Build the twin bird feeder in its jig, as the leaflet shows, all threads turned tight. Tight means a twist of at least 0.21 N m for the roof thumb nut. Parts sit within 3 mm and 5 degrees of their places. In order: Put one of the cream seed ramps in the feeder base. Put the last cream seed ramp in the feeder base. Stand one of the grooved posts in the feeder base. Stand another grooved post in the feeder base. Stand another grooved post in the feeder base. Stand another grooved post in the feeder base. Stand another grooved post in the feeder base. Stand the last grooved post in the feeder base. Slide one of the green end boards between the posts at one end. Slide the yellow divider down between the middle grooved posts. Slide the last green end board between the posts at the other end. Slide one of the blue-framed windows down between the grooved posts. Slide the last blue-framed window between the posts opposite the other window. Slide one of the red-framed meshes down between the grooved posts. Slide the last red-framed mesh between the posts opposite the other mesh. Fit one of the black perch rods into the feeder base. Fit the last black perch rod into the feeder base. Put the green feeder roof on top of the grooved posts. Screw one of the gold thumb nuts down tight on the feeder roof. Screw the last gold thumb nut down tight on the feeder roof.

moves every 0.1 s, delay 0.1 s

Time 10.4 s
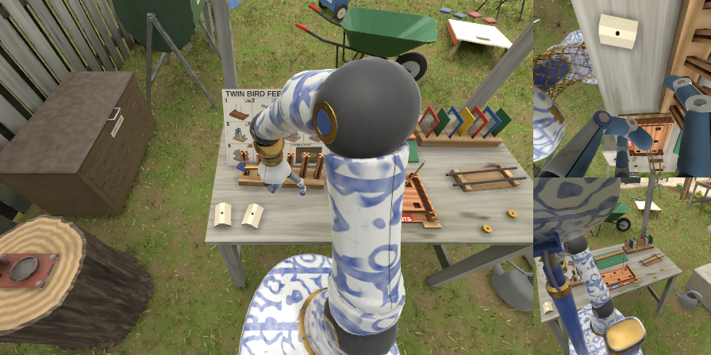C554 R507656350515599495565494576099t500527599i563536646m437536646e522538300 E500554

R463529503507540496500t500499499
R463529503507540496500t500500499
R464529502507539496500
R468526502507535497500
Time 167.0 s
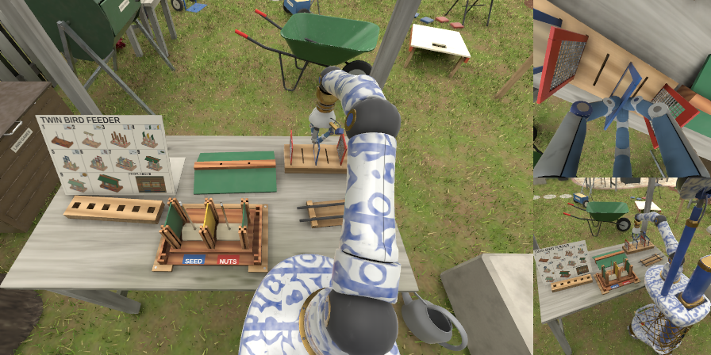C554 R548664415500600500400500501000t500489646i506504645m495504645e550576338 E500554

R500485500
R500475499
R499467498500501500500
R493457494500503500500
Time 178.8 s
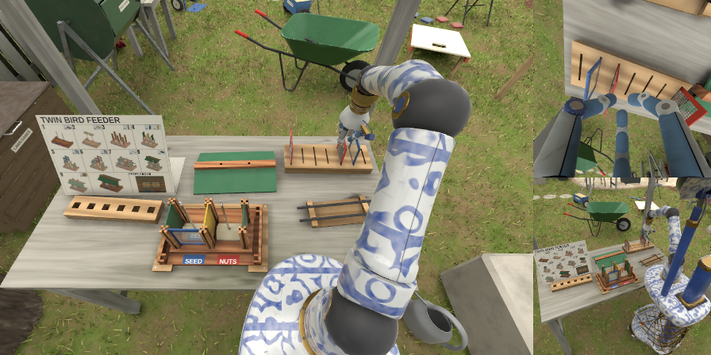C554 R572652407500599515401498516020t500482647i515509647m484509647e560557322 E500554

R533509523502489498500
R522506516502493498500
R511503509502496499500
hold
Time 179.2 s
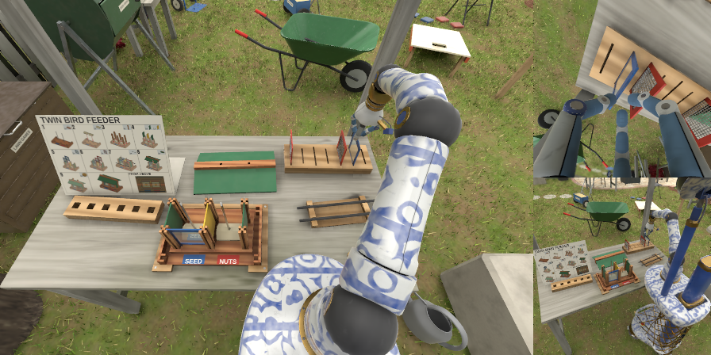C554 R585656416500599517400500502020t500482647i515509647m484509647e568569329 E500554

hold
hold
hold
hold
hold
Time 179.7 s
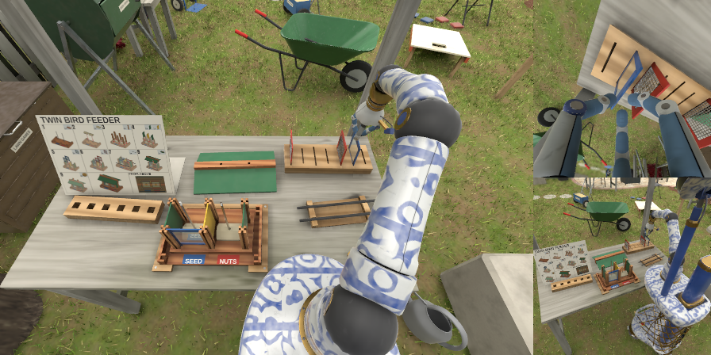C554 R585656416500598518400500501020t500482647i515509647m484509647e569570329 E500554

hold
R500503499500501500500
R499508497
R499514497
R499518498
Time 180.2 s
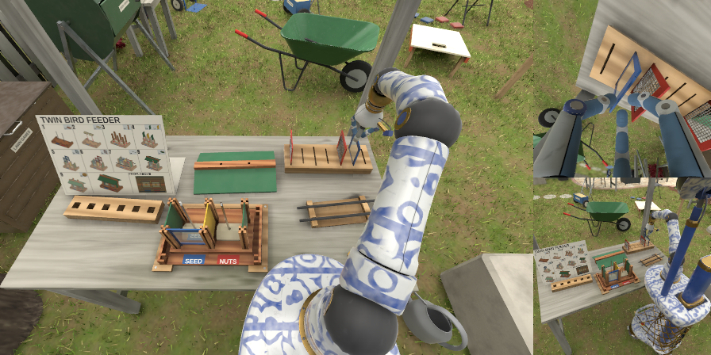C554 R585658416500598518400500502020t500482647i515509647m484509647e569570329 E500554

R500516499
R500511500
R500505500
hold
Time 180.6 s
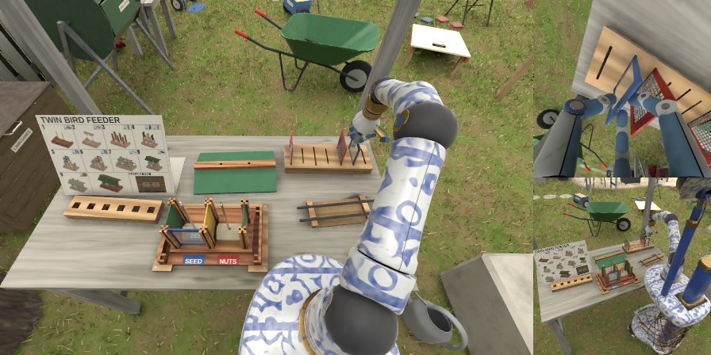C554 R585665415500598518400500502020t500482647i515509647m484509647e569572330 E500554

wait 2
Rt500505500i496497500m505497500
hold
Rt500505500i496497500
Rt500505500i495498500m505497500
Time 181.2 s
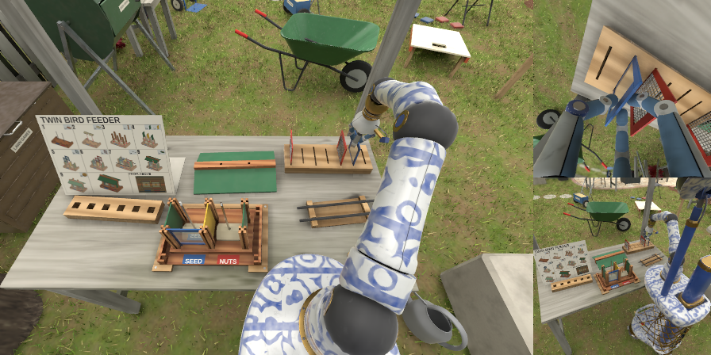C554 R585665415500598518400500502014t500486647i513507647m487507647e569573330 E500554

Rt500505500i495498500m505497500
Rt500500499i495497500m505497500
Rt500499499i500499499m506496499
Rt500506497i495496497m506496496
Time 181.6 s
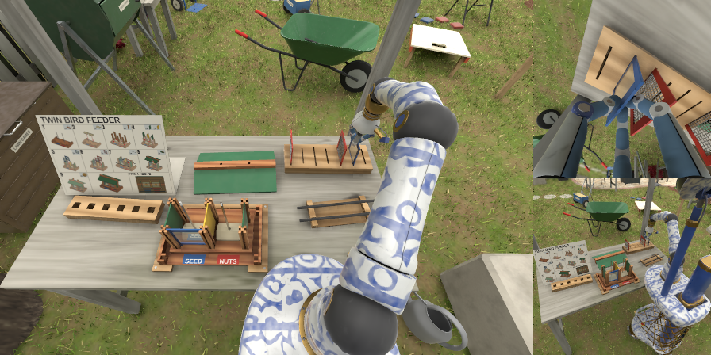C554 R585665415500598518400500502006t500488647i509506647m491506648e569572330 E500554

Rt500513495i488492492m513492491
Rt500519491i480489486m519488485
Rt500519490i480488485m520487484
hold
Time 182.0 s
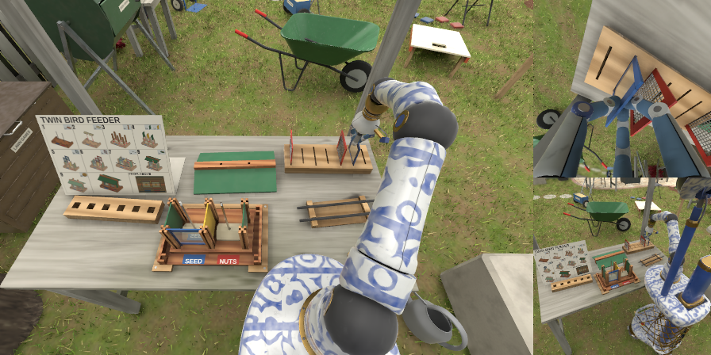C554 R585665415500598518400500502001t500490647i507505646m495505646e569573330 E500554

hold
R500492500m519486485
R500484500
R500474499
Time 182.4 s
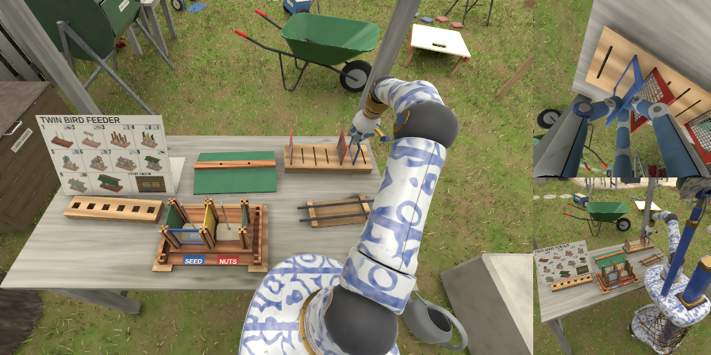C554 R585662415500598518400500502000t500491646i506505646m495505646e569572330 E500554

R499465499
R495454498499499500500
R491445496499497500500m518487485
R483442491499495500500
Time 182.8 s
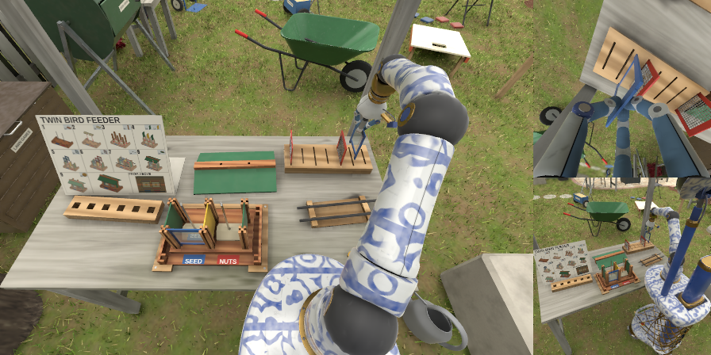C554 R583645415500598517400500501000t500490646i506505646m495505646e567566327 E500554

R474444487499492500500
R463452482498488499500
R455461477498485499500
R449472473498484500500m517487486
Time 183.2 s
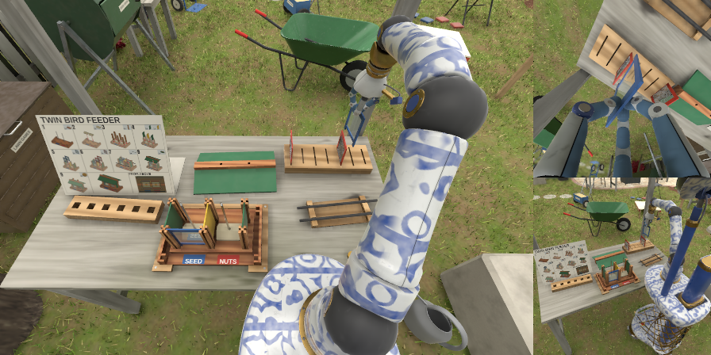C554 R570622408499599516401502486000t500490646i506505646m495505646e562554319 E500554

R445482471498482500500
R442491471498481500500
R441496471498481500500
R441498470498481500500
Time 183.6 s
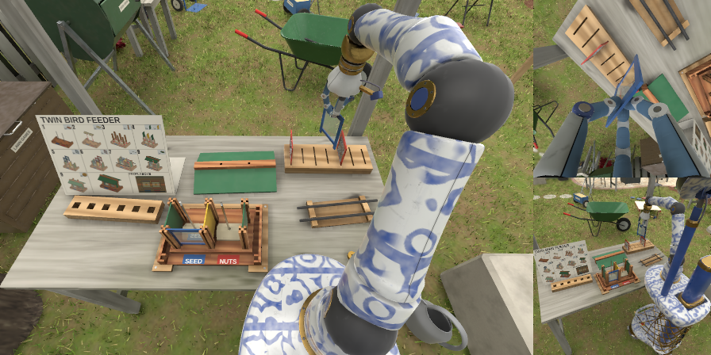C554 R546615395496599514408502460000t500490646i506505646m495505646e553542307 E500554

R441498470498481500500
R441498470498481501500
R441498471498481501500i480489485m516487487
R441498471499481501500
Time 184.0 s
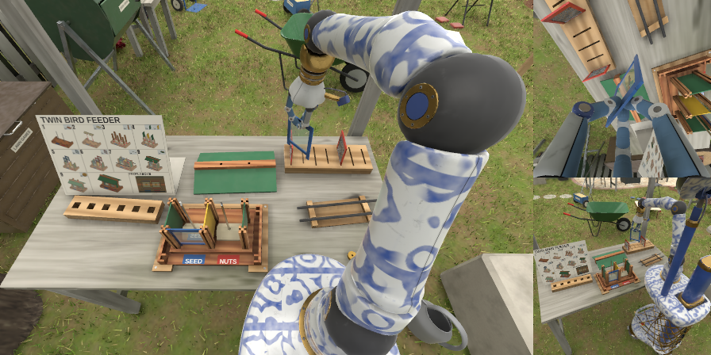C554 R520614382493599510424501435000t500490646i506505645m495505646e546536299 E500554

R442498471499481501500i481488486
R442498470499481501500
R442498471499481501500
R442498471499482502500
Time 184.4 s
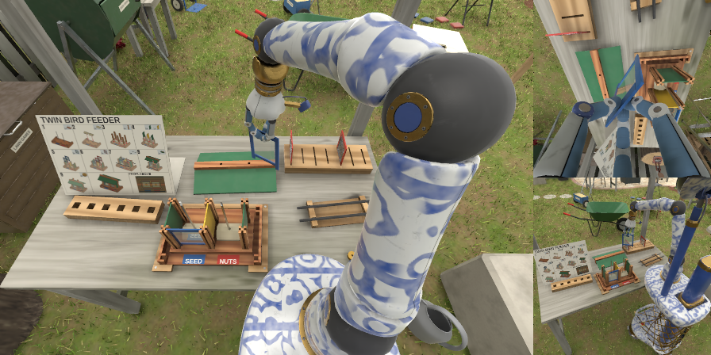C554 R494613368490599507446500416000t500491646i506505645m495505646e540534295 E500554

R442498471500482502500e491502505
R442497470500481502500
R443497471500481502500
R444498472500482502500
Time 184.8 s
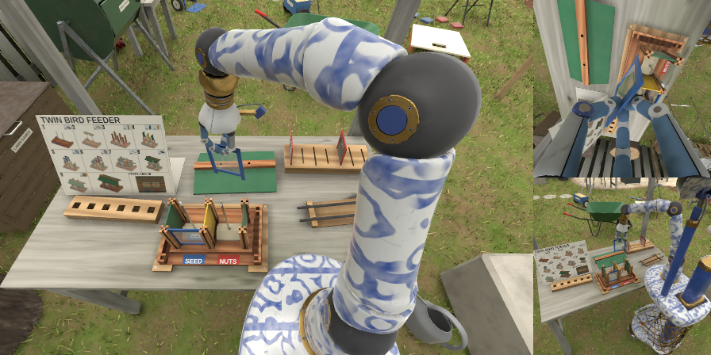C554 R468613355487599503472499404000t500491646i506505645m495505646e534535297 E500554

R447500473500483503500
R456505478501486503500
R466511483501490502500
R481518490500494501500
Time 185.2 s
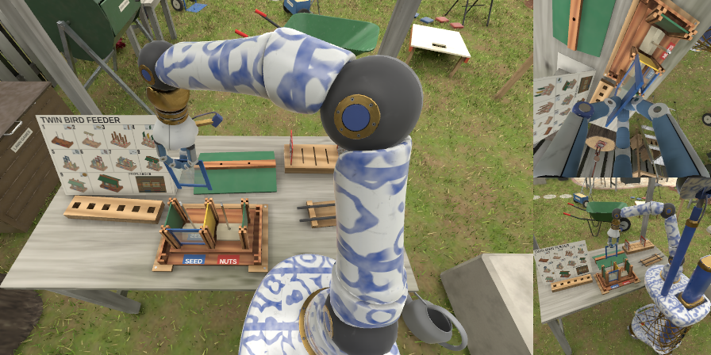C554 R446614344484599501496500400000t500491646i506505645m495505646e526538302 E500554

R493522496500497501500
R499518499
R500512500
R500506500
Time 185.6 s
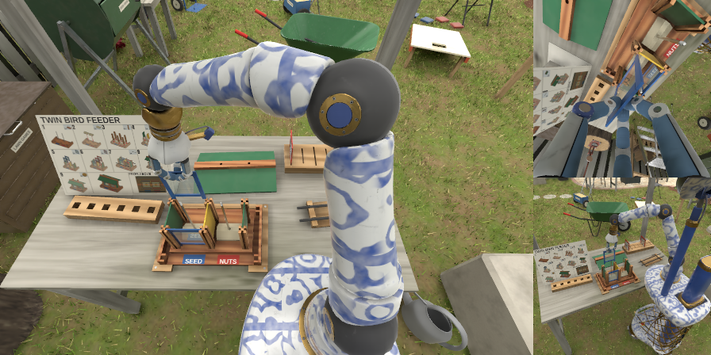C554 R442622342483599500500500400000t500491646i506505645m495505646e523541306 E500554

R501502500
hold
Rt499518489m516487488
hold
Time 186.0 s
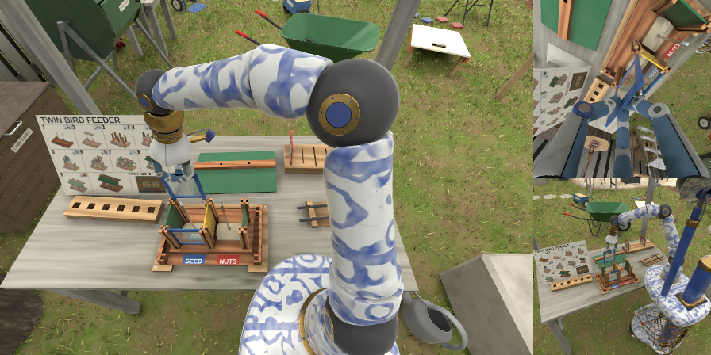C554 R443623342483599500500500400000t500491646i506505645m495505646e523541306 E500554

hold
hold
R499502501
R498504501501500501500
R499503501
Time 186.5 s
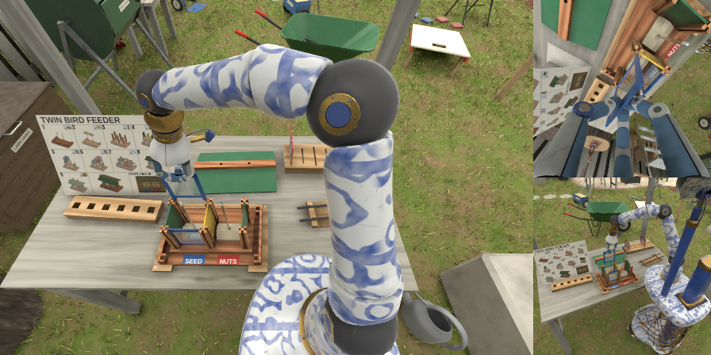C554 R442624342483599500500500400000t500491646i506505645m495505646e523541306 E500554

hold
hold
hold
Rt499518489i480488485m515487488
hold
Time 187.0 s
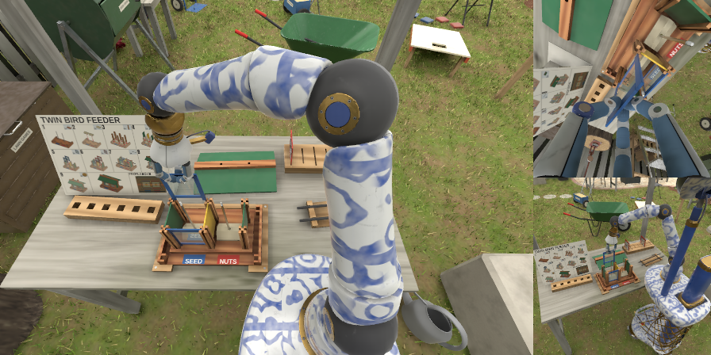C554 R442625342482598501500501400000t500491646i506505645m495505646e523541306 E500554

hold
R500502500t499518489i482487486
R500504499
R500505499
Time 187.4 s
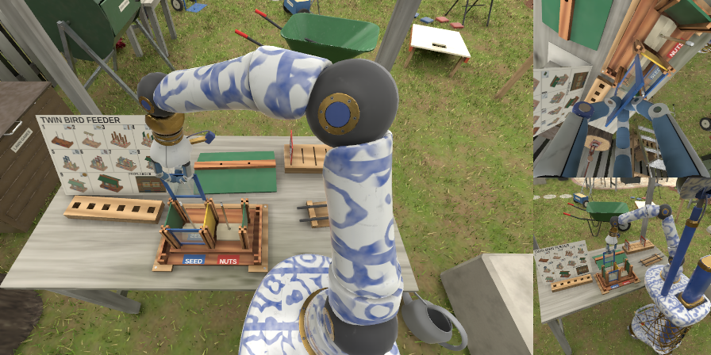C554 R442625342482598501500501400000t500491646i506505645m495505646e523541306 E500554

R500504500
R500503500
R500503500t499518489i481488486m515488489
hold
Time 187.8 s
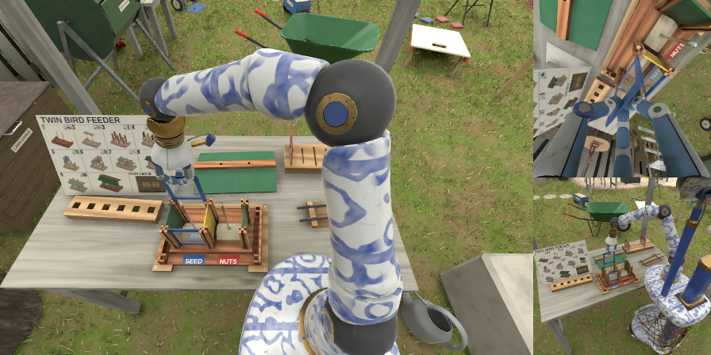C554 R442627342482598501500501400000t500491646i506505645m495505646e523542307 E500554

hold
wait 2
R500500500t499518489i480489485
hold
Rt499518489i482487486m514487489
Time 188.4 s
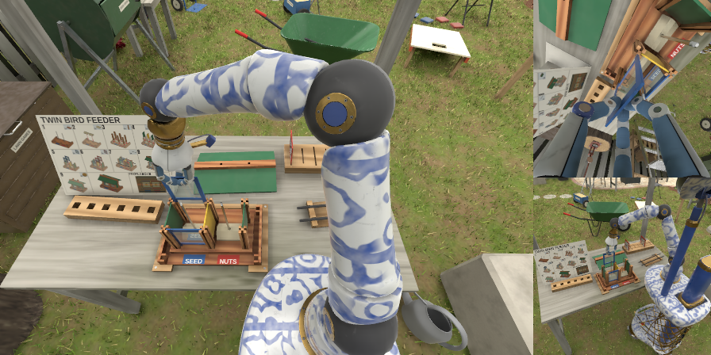C554 R442628342482598501500501400000t500491646i505505645m494505646e523542307 E500554

hold
R500501500
R500506500
R500515500
R500527500
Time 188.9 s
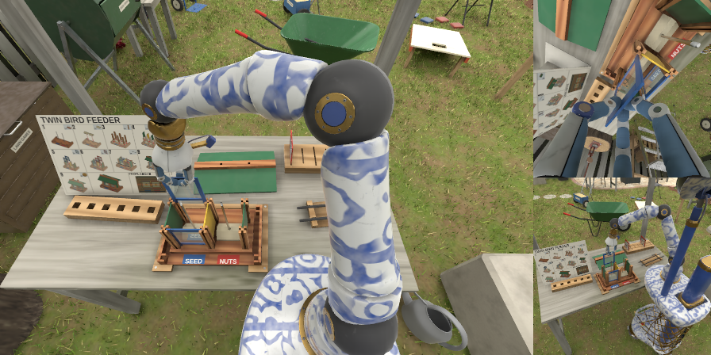C554 R442629342482598501500501400000t500491646i506505645m494505646e523542308 E500554

R500538500501499501500t499518489i481488485
R500543500
R501542500500500500500
R501534500
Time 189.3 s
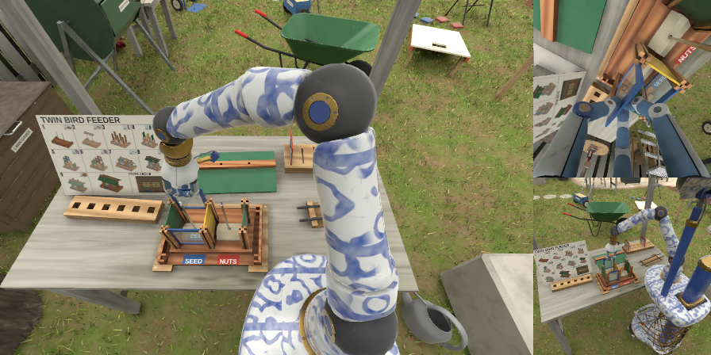C554 R442645342482598501501501400000t500491646i505505645m494505646e520546313 E500554

R500525500
R500517499
R501511500
R501505500
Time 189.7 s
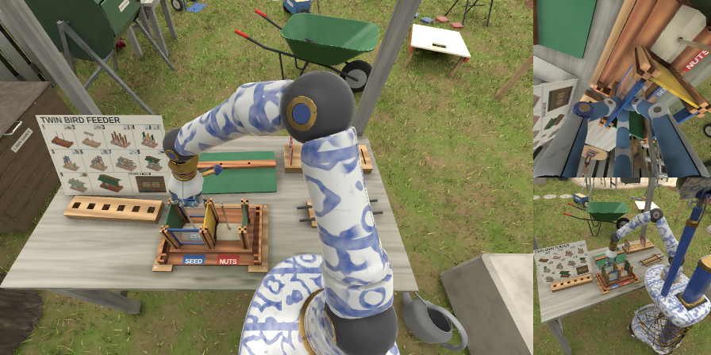C554 R442657342482598501501501400000t500491646i505505645m494505646e517551317 E500554

R500501500
hold
hold
Rt499518489i481488486m514488490
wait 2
Rt499509495i490494493m507494495
Rt500499500i500499500m501500500
Ri501500500m499500500
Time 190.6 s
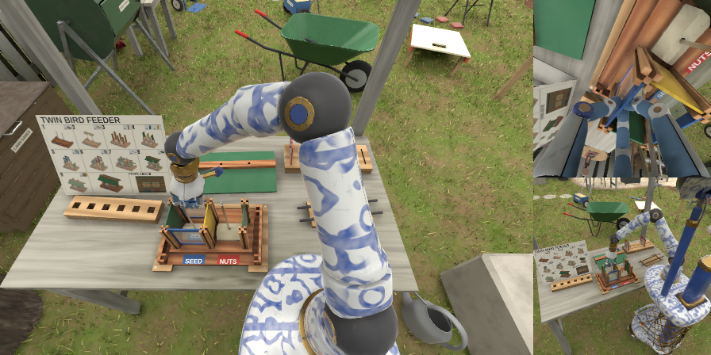C554 R442658342482598501500501400001t500491646i505505645m494505646e516551317 E500554

Rt500499500i501501500m499500500
Rt500499499i501501499m498501499
Rt500498499i502501499m498501499
Rt500496500i503501500m497501500
Rt500497500
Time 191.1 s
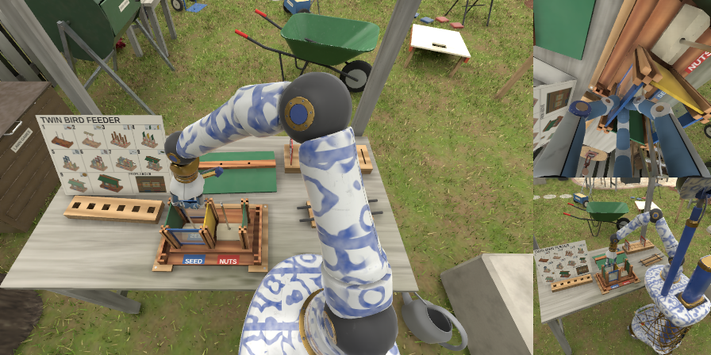C554 R442658342482598501500501400006t500487646i508507645m492507646e516551317 E500554

Rt500499500i503501500m496501500
Ri503500501
hold
Ri502500501m498500500
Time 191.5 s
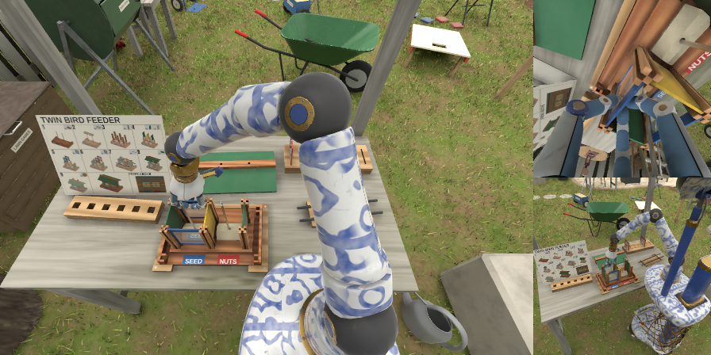C554 R442658342482598501500501400012t500485646i511508645m489508646e516551317 E500554

hold
hold
R500493500t500497500i503501500m497501500
R501485500
R503475502500502500500
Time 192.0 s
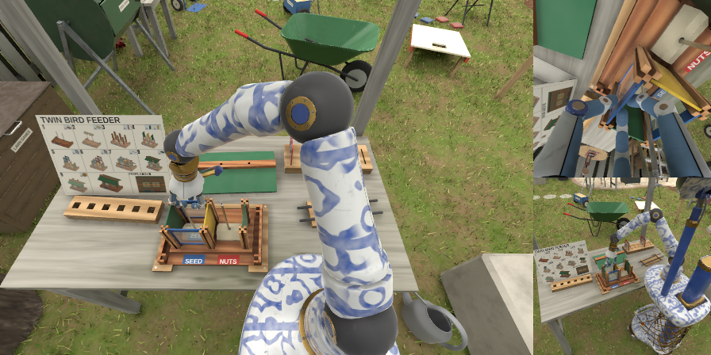C554 R442656342482598501500501400016t500484646i514508646m486508646e517551317 E500554

R507470506500504500500
R516478515499509499500
R526491525499515498500
R536500533498520498500
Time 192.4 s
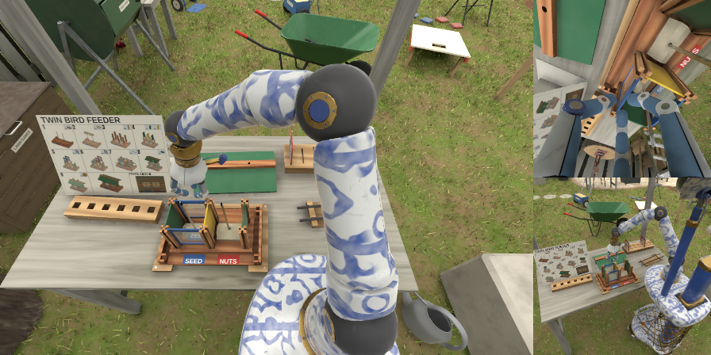C554 R447646347483598502490501401020t500482646i515509646m484509646e521546313 E500554

R542504538498523498500
R546506542499525498500
R547507543500526498500
R547506543500527498500
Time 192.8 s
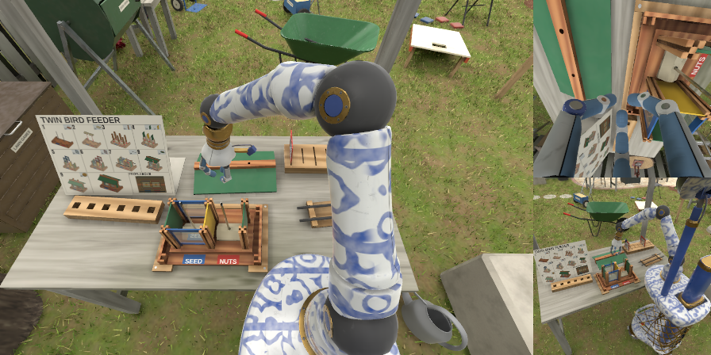C554 R466648365487599506455499411020t500482646i515509646m484509646e527546314 E500554

R548506543500527498500
R547506544501527499500
R547506544501527499500
R547506543501526499500
